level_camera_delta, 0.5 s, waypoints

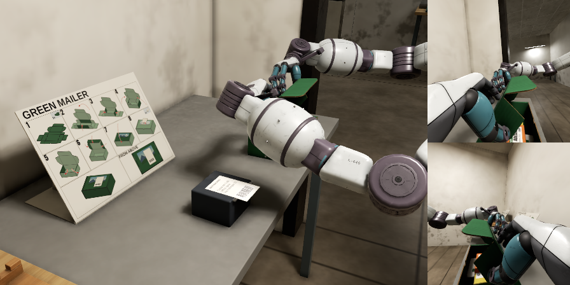R 266 437 1365, 2 73 -68, -71 -46 -52, 65, tips 22 15 153, 29 101 155, 6 99 154. L 188 441 1209, 53 73 42, 4 47 -88, 70, tips 22 -13 153, 30 -103 155, 6 -103 154. Base. Camera 596, 0 42 91, 100 0 0

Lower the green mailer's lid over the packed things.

R508511497506494511501t499499500i500499500m500500500 L508510496504506511497t499499500i499502499m499500500 B500500500
